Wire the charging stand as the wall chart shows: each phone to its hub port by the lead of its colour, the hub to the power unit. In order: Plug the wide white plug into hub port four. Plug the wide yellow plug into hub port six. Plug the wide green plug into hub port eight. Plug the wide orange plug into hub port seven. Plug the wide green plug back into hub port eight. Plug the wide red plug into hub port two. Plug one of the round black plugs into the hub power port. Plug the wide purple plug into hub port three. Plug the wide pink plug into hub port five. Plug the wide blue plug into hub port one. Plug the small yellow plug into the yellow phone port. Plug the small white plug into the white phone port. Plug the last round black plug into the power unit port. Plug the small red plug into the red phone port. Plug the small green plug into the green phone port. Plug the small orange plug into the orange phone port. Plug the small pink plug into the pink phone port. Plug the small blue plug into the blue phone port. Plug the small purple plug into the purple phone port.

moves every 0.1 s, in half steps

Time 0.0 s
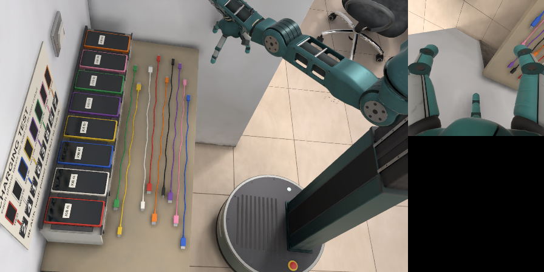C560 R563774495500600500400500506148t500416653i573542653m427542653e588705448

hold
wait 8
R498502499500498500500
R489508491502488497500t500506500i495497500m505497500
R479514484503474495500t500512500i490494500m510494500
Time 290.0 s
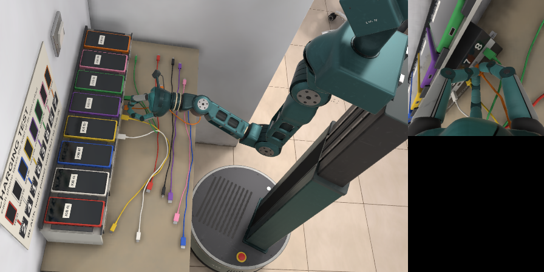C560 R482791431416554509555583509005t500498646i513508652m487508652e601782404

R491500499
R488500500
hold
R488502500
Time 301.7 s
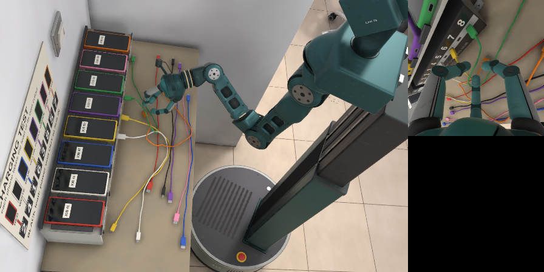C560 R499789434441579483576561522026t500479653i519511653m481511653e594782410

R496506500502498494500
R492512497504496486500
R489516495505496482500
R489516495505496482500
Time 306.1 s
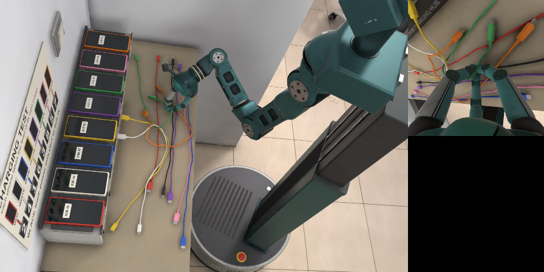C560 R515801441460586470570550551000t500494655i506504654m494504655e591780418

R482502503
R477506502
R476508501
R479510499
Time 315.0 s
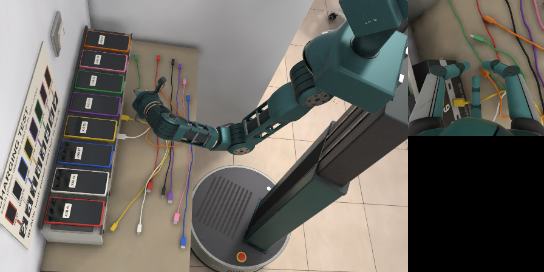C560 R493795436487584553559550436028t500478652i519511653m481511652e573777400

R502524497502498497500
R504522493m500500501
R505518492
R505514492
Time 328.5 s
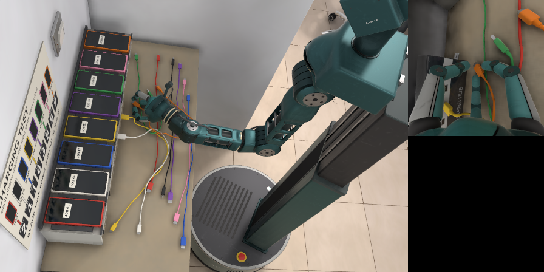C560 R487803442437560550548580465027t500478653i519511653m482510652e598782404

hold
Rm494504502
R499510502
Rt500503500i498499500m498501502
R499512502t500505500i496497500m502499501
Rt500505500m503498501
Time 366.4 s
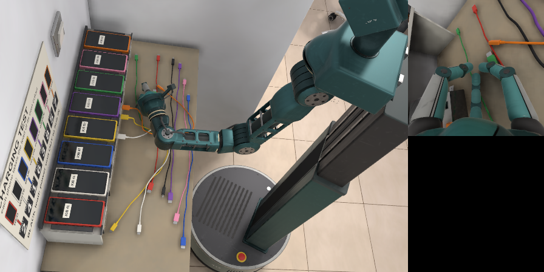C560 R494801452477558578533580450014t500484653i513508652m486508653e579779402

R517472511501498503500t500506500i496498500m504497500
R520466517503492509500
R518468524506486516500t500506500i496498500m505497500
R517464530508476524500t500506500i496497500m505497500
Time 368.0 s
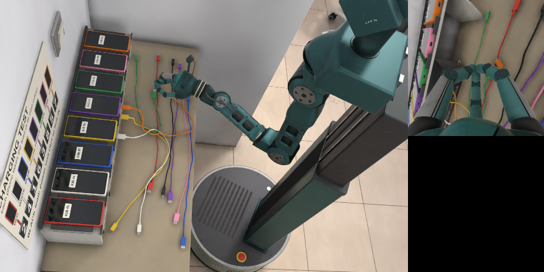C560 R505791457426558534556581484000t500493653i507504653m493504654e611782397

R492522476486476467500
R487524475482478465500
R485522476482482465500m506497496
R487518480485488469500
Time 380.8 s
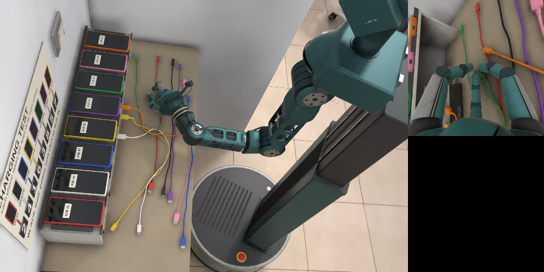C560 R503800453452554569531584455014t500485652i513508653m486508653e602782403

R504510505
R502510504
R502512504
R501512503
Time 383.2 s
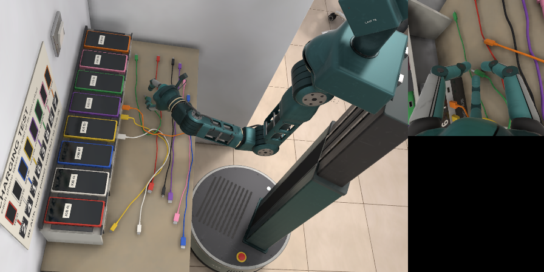C560 R500797450458571557542571443025t500480652i517510653m481511653e597782404

Rm502499499
hold
hold
R493508493500482500500
R485514486500468500500
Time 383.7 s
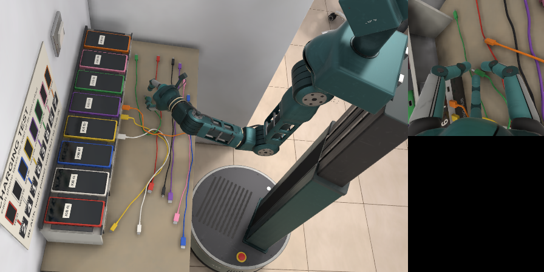C560 R500798449455571555545571445024t500480652i517510653m482510653e598782404

R487518491500470500500
R491520499500480500500
R493520503500488500500
R493518503500492500500
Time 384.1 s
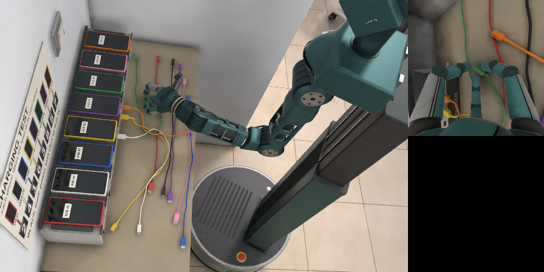C560 R497801448447571547553571453024t500480652i517510653m482510652e602782403

R496512502
R500506500
hold
hold
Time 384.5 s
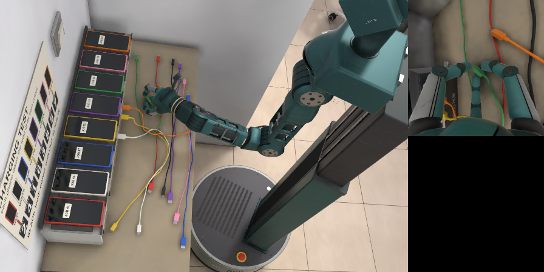C560 R497803448446571546554571454024t500480652i517510653m482510652e602782403

hold
Rt500504500i495497500m504497500
hold
Rt500504500i495497500m504497500
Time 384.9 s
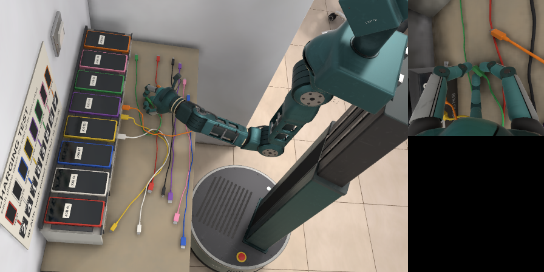C560 R497803448446571546554571454017t500483652i514508653m485508653e602782403

Rt500505500i495497500m505497500
Ri497498500
Rt500502499i497498498m503498498
Rt500504498i493496496m506496496
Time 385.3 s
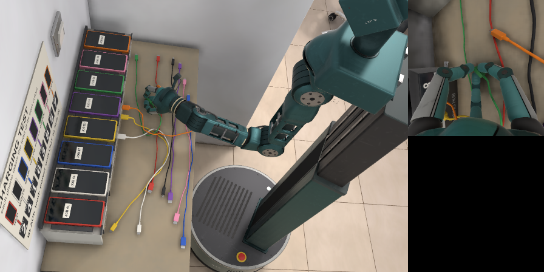C560 R497803448446571546554571454010t500487652i511506653m488507652e602782403

Rt500506496i489494493m510494493
Rt500507497i489494494
Rt500504498m510494495
R499498502498508499500i489494494m510494495
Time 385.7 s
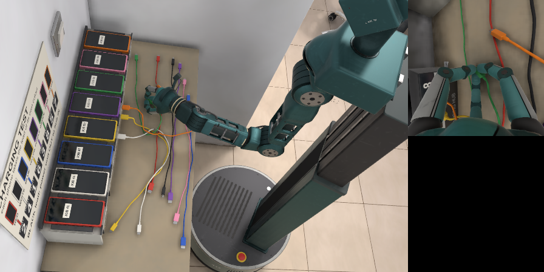C560 R497803448447571546554570454005t500491650i510506652m489506651e602782403

R500494504496524495500
R500494504494534494500
R497496505494536494500m511495494
R497496505493536496500t500501500i489494494m511495494
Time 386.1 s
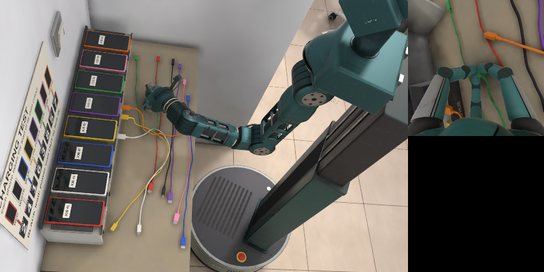C560 R497802450461575554543567439005t500491650i510506652m489506652e594782404

R500496504493536496500i488495494m511495494
R501498503495534497500i488495493m511495494
R501498503495530497500i488495493m511495494
R499498502494528498500i488495493m511495494
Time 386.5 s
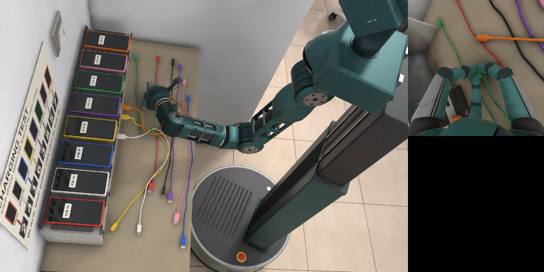C560 R497802451476578559529563428005t500491650i510506652m489506652e582780404

R498500503492528497500i488495494m511495494
R500500504493528496500i488495494m511495494
R500498504495528497500i488496494m511496494
R499498502494528498500i488496493m512496494
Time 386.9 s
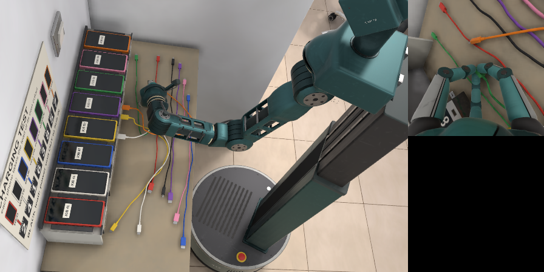C560 R498802451490580559514559421005t500491650i510506652m489506652e572777403

R500500500494528498500i488496493m512496494
R501500503496530500500i488496493m512496494
R499500502496528500500i488496493m512496494
R499500502496528500500i488496494m512496494
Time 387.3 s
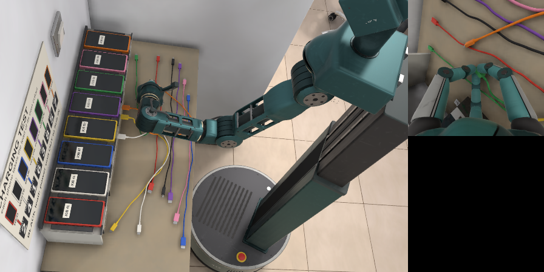C560 R498802451502583556497556417005t500491650i510506652m489506652e563773404

R499502502496528500500i488496494m512496494
R501500503496522500500i488496494m512496494
Ri487496493m512496494
R500500500500498500500t500501500i487496493m512496494
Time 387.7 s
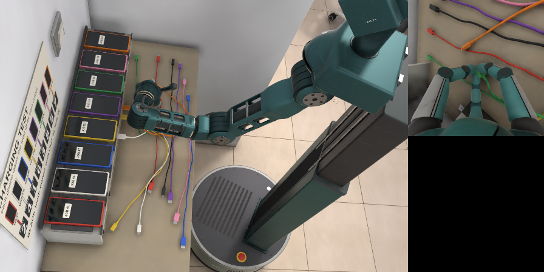C560 R498802452509584554487555417005t500491650i510506652m489506652e556769404

R499500497504486500500i487496493m512496494
R499500497507476500500i487496493m512496494
R499502497507474500500i487496493m512496494
R499502497509474501500i487496493m513496494
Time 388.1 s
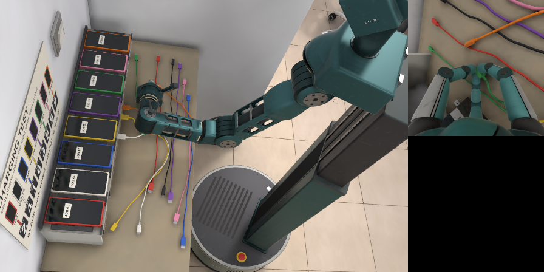C560 R498802451500581558500558419005t500491651i510506652m489506652e562772403

R499500497509474501500t500500499i487496493m513496494
R499502497509474501500i487497493m512497494
R499504497511470502500i487497493m512497494
R501504498511468502500i487497493m512497493
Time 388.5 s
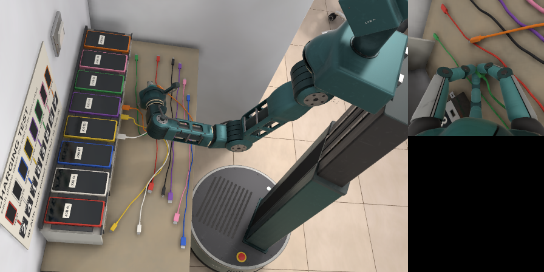C560 R497803451487577563516564425006t500490650i510506652m490506652e572777403

R501504498512468503500i487497493m512497493
R501504498512472503500t500500501i487497493m512497494
R500506496509480504500i487497493m512497494
R499504497507490504500i487497493m512497494
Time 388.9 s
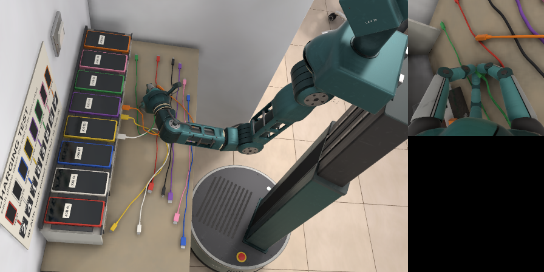C560 R497803450474571565527570434006t500490651i509505652m489506651e582780403

R498504499i487497493m512497494
Ri487497493m512497494
Ri487497493m512497494
Ri487497493m512497494
Ri493499497m506499497
Ri499500500m501500500
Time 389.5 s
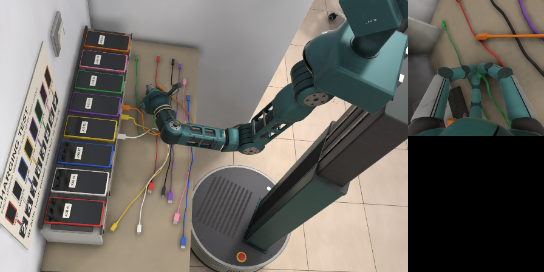C560 R497804450473571565527571435006t500490651i510506652m489506652e583780403

Rt500499500i501500500m499500500
Rt500498500i501501500m499501500
Rt500497500i502501499m498501499
Rt500496500i502501499m498501499
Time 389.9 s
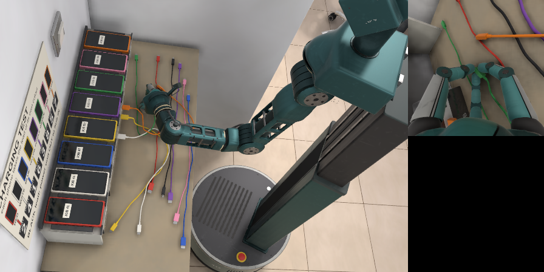C560 R497804450473571565527571435011t500488651i512507652m487507651e583780403

hold
Ri503502500m499501500
R500498500t500498501m499501501
R500496500t500497501i502501501
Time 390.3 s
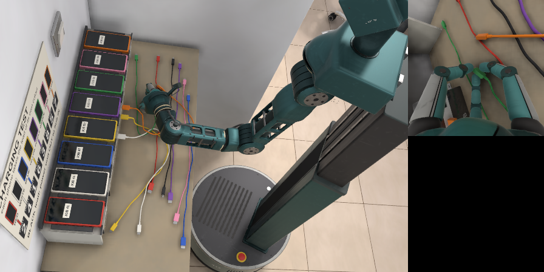C560 R497804450473571565527571435016t500485651i515508652m486508651e583780403

R500490500m499501501
R500484500t500498501
R500482500
R502484501
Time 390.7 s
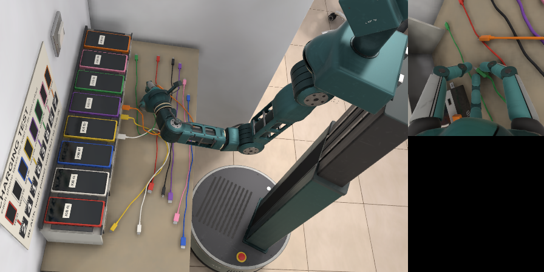C560 R497800450473571565527571435019t500482652i515509652m485509652e583780403

R502490501
R500496500
hold
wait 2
R500496500t500501499i498499499m501499499
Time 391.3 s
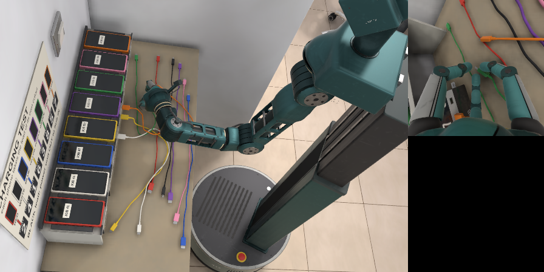C560 R497800450473571565527571435019t500482652i515509652m485509652e583780403

R500492500501500498500t500506497i491495496m508495496
R498494496509496497500t500501499i498499499m501499499
R494498491516492494500t500506498i492495496m508495497
R493502488519490493500t500511495i487492492m513493492
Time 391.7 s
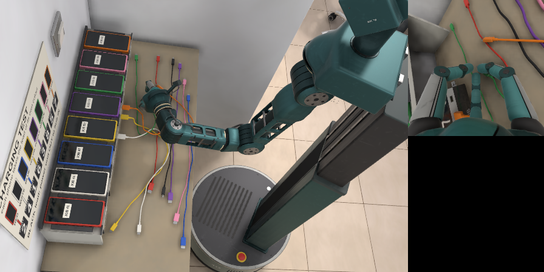C560 R496798450473567569530574440009t500486650i510506650m489506650e583780402

R493502488522490492500t500514493i483490489m517490489
R495504490522490492500t500495503i507504504m494504504
R495506490519490493500
R495508490519490493500
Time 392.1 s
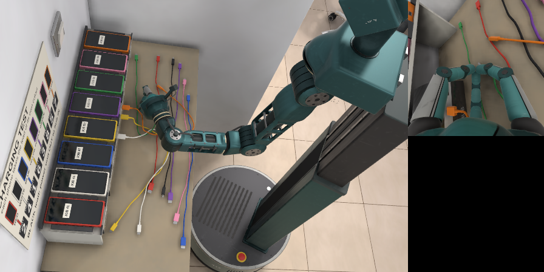C560 R495799447471558576539580454007t500487651i510506650m490506651e584780402

R495508490519490493500
R496508495512494496500
R498508499
R500508500
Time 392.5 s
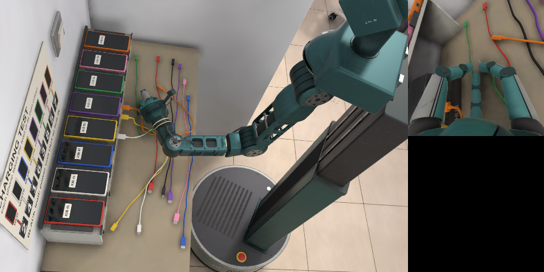C560 R494800446469552580543582463014t500485652i513508652m487507652e585780401

R502506501500500500500
R503504502
R505502503
R507502504
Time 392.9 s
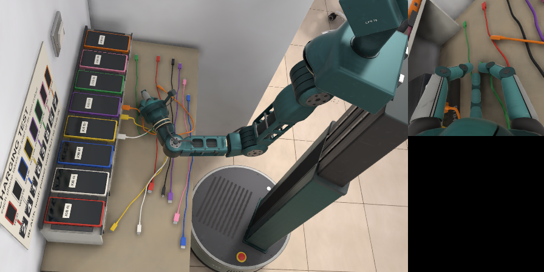C560 R495801446469552580543583463013t500485652i512507651m487508652e585781401

R508502505i502501501
R508502505
R507504504i503502502
R505506503
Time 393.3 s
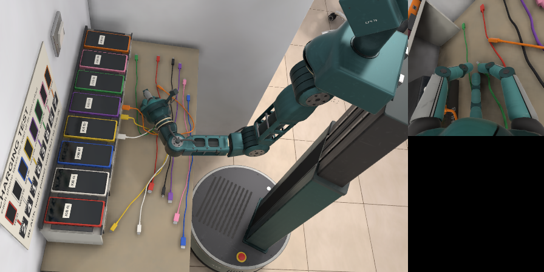C560 R496801447469551580543583463012t500485652i511506651m487508652e587781402

R503506502i504503503
Ri505503503
Ri506503503
Ri506503503
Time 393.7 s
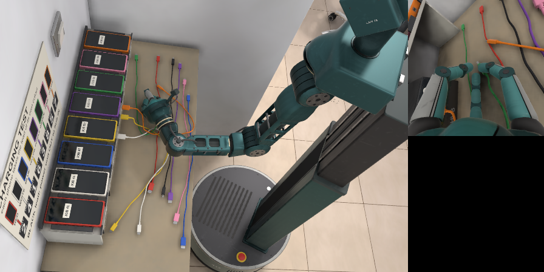C560 R497801448469551580543583464014t500485652i513507652m487508652e588781402

hold
hold
hold
Ri498499499
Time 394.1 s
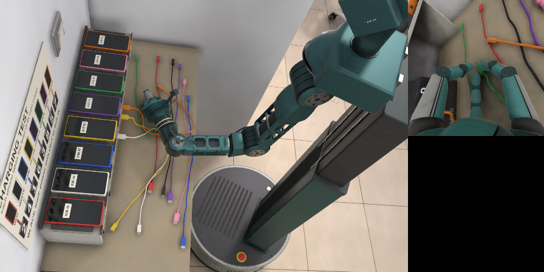C560 R497802448469552580543582463017t500485652i517510654m487508652e588781402

Ri497498498
hold
hold
hold
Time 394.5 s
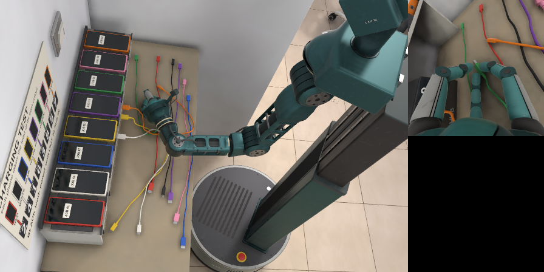C560 R497802448469552580543582463015t500485652i514508653m487508652e587781402

R500502500497502501500
R501504503496504502500
R501504503495504504500
R502504501497502505500
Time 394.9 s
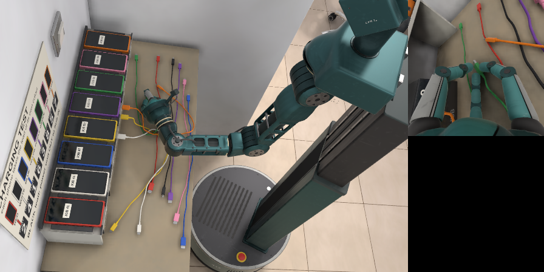C560 R497802448470553579541582460015t500485652i514508653m487507652e587781402

R502504501496500507500i499499500
R503504502495500508500
R502504501
R502504501499500502500m498501501
